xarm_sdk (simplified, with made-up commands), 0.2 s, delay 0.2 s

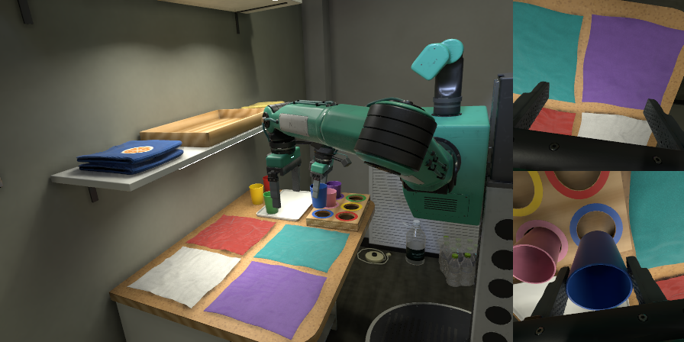R 455 37 124, 17 0 -98, -1 100 0, 63. L 398 404 259, 0 0 -100, 0 100 0, 110. Base. Camera -3 1168 601, 52 -80 -30, -85 -51 -10
right.set_servo_cartesian([454.9, 36.9, 124.4, 180.0, 10.0, -179.7])
right.set_gripper_position(488)
left.set_servo_cartesian([398.2, 404.1, 259.1, -179.9, -0.1, -179.9])
left.set_gripper_position(850)
base.move(0.0, 0.0, 0.0)

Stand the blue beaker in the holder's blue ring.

right.set_servo_cartesian([444.5, 38.3, 109.7, 180.0, 9.8, -179.7])
right.set_gripper_position(471)
left.set_servo_cartesian([398.4, 404.1, 259.0, -179.9, -0.1, -179.9])
base.move(0.0, -0.1, 0.0)
